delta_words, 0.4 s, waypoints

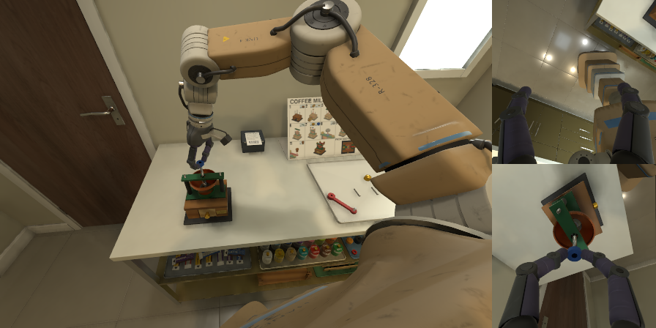R -140 361 412, -18 98 7, -42 -1 -91, 17, tips 0 -16 146, 0 17 146. L -415 156 -17, 0 100 0, 81 0 58, 126, tips 0 75 146, 0 -74 147. Base. Head -36 42. Camera 593, 0 67 74, 100 0 0

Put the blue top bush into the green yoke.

R right 1 down 12 tipaway 0 close 14t500513495i500482493 L right 0 B500500500 E501500
